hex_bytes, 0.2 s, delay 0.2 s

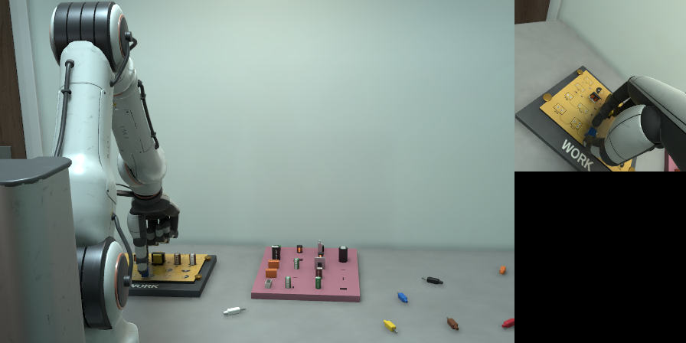R -274 530 1368, 0 100 -5, -5 4 100, 7, tips 30 44 177, 30 88 178, 8 57 91, -14 53 83, -30 54 77. Base. Camera 593, -1 23 97, 100 3 0

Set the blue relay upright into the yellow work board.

8037FE7FA80771A80CF26800800800800800800800800800800800800800800800800800800
